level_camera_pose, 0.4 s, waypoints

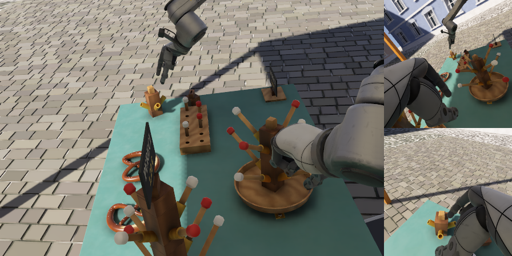R -187 581 1249, -47 86 -17, -22 7 97, 40, tips 12 12 134, 16 89 136, 7 47 80, -11 44 71. L 128 450 514, 0 96 29, 50 25 -83, 12, tips 15 -31 134, 16 -71 136, 7 -47 80, -11 -44 71. Base. Camera 772, -7 54 84, 99 13 0
R453645562453586483478507597040t500500500i500500500m500500500r500500500 L532612378500596529550525417012t500500500i500500500m500500500r500500500 B500500500

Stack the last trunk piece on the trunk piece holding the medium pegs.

R440653578455587478457501590040r500500499 L532612379500596530550526417012
